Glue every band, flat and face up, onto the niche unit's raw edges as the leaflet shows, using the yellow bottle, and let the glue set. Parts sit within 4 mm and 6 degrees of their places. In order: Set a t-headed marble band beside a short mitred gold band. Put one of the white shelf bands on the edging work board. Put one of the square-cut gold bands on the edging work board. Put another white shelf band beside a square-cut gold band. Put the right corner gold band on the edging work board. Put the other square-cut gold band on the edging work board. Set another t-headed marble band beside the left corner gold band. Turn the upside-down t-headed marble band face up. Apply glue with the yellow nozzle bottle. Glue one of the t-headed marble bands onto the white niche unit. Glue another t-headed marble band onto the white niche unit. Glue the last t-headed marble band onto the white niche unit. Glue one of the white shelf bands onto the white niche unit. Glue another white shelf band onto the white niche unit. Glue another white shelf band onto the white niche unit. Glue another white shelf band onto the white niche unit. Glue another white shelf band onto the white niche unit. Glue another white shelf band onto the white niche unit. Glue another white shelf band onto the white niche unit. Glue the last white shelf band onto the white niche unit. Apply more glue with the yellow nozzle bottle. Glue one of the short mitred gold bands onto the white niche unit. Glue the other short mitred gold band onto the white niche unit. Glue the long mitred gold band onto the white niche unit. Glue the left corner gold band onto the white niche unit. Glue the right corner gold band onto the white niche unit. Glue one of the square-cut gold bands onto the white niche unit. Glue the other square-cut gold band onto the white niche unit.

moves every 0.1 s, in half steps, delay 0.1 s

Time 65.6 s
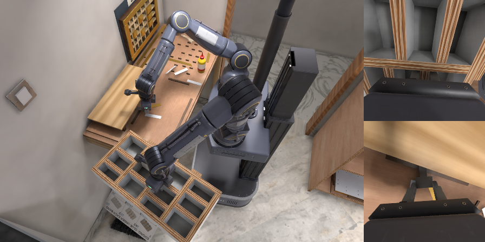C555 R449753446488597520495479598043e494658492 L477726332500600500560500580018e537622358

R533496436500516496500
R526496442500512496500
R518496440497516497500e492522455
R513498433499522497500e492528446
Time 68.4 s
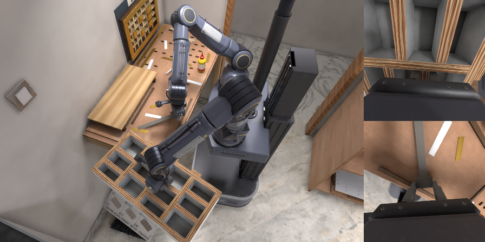C555 R488750437491598518461480590043e501648492 L477726332500600500560500580018e537622358

R515500550501474498500
R519502555501478498500
R521502556501482498500
R524502555501486498500e516492542
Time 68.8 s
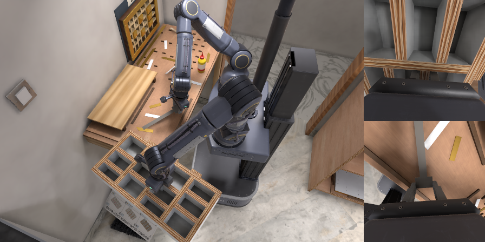C555 R490751446488598516447480582043e504646499 L477726332500600500560500580018e537622358

R525502542503492499500e511494529
R526500529
R519496515
R510490507
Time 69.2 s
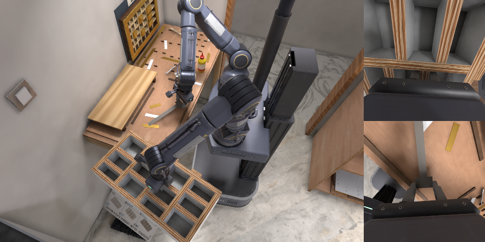C555 R495751455487598516441479578043e508643506 L477726332500600500560500580018e537622358

R504486502
R502484501
R502488501
hold
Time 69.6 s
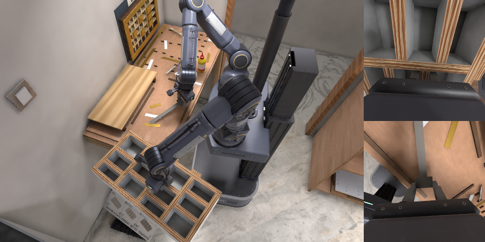C555 R496749455488598516441479578043e509642506 L477726332500600500560500580018e537622358

hold
hold
R489490506502514495500
R475482506507528490500
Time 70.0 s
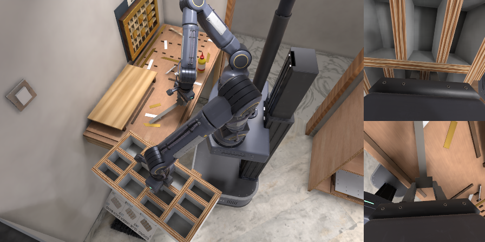C555 R496748455488598517442480579043e510642506 L477726332500600500560500580018e537622358

R466482507506536492500
R463488505502536496500
R450496515500536500500
R436502526499534502500e483522512
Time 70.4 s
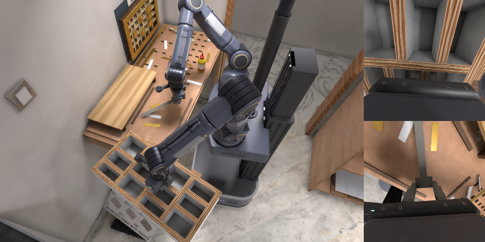C555 R488745456498598521462480590043e508643506 L477726332500600500560500580018e537622358

R425508534499530506500
R421514539498528510500
R417516537499528513500
R421516534500526511500
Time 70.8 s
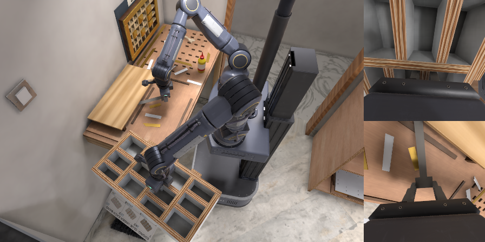C555 R469748464499598521487479597043e505648509 L477726332500600500560500580018e537622358

R432512529499522508500
R449506521499516506500e485522504
R472500514500510504500
hold
